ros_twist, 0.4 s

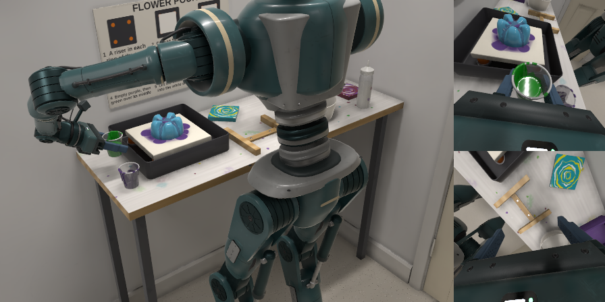R 341 -164 224, 4 8 -100, 91 -41 0, 110. L 400 308 92, -7 -87 -49, -100 9 0, 50. Base. Camera -763 720 758, 71 -48 -51, -57 -82 -3

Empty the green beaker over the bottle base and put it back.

right_twist: {linear: {x: 0.000, y: 0.000, z: 0.000}, angular: {x: 0.00, y: 0.00, z: 0.00}}
right_gripper: {position: 0.110}
left_twist: {linear: {x: 0.033, y: -0.151, z: 0.115}, angular: {x: 0.01, y: 0.07, z: 0.40}}
left_gripper: {position: 0.048}
cmd_vel: {linear: {x: 0.000, y: 0.000}, angular: {z: 0.000}}
